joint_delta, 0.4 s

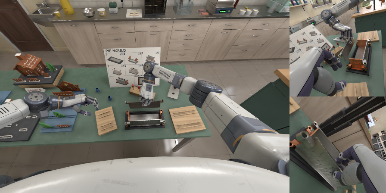R joints 61 9 -75 50 102 -103 -145, 495 -23 120, -10 32 -94, -99 -3 10, 0, tips 15 40 124, 24 54 125, 6 53 125, -10 43 55, -22 42 50. L joints 39 80 -67 107 140 -39 -63, 413 261 199, -14 -45 -88, -60 75 -28, 33, tips 15 -23 124, 24 -71 125, 6 -71 125, -10 -40 66, -21 -39 60. Torso joints 885. Base. Head -3 55. Camera 122 -4 725, 57 -3 -82, -5 -100 0

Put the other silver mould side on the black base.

R496513497538489509498501t501518493i498492497m500491495r500499500l501499500 L500501500501500501500501t500500500i500500500m500499500r500500500l500500499 B500500500 E500500
